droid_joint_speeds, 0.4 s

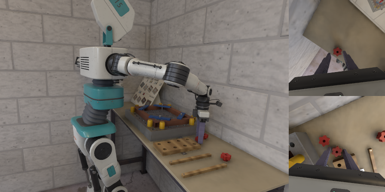R joints 74 78 -93 98 -96 72 -119, 403 -456 21, 0 0 -100, -64 -77 0, 52. L joints 95 93 -112 123 80 -76 66, 309 417 52, -1 0 -100, 57 -83 0, 52. Torso joints 391. Base. Camera -353 -1058 424, 54 82 -19, 84 -54 3

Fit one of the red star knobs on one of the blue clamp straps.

[0.00, 0.00, 0.00, 0.00, 0.00, 0.00, 0.00, 0.76, 0.00, 0.00, 0.00, 0.00, 0.00, 0.00, 0.00, 0.60, 0.000, 0.000, 0.000, 0.000]
